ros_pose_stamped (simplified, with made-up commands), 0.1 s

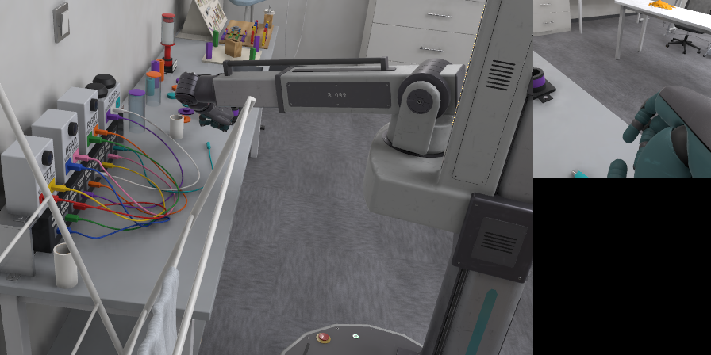R 647 -254 95, 30 -40 -87, -79 -61 1, 7, tips 17 29 104, 18 66 105, 7 36 86, -8 32 78, -18 32 70. Base. Camera 51 1366 874, 22 -85 -48, -95 -30 10
pose: {position: {x: 0.6469, y: -0.2538, z: 0.0952}, orientation: {x: 0.866, y: -0.428, z: 0.231, w: 0.118}}
gripper: {position: 0.0068}
thumb: {thumb_x: 0.0175, thumb_y: 0.0294, thumb_z: 0.1039}
index: {index_x: 0.0177, index_y: 0.0663, index_z: 0.1053}
middle: {middle_x: 0.0066, middle_y: 0.0363, middle_z: 0.0862}
ring: {ring_x: -0.0083, ring_y: 0.0318, ring_z: 0.0783}
little: {little_x: -0.0182, little_y: 0.0321, little_z: 0.0701}
base: {forward: 0.0000, left: 0.0000, turn_left: 0.000}

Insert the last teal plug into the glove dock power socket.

pose: {position: {x: 0.6514, y: -0.2527, z: 0.0523}, orientation: {x: 0.867, y: -0.427, z: 0.229, w: 0.116}}
gripper: {position: 0.0065}
thumb: {thumb_x: 0.0178, thumb_y: 0.0285, thumb_z: 0.1036}
index: {index_x: 0.0175, index_y: 0.0662, index_z: 0.1054}
middle: {middle_x: 0.0058, middle_y: 0.0363, middle_z: 0.0862}
ring: {ring_x: -0.0083, ring_y: 0.0317, ring_z: 0.0781}
little: {little_x: -0.0180, little_y: 0.0322, little_z: 0.0704}
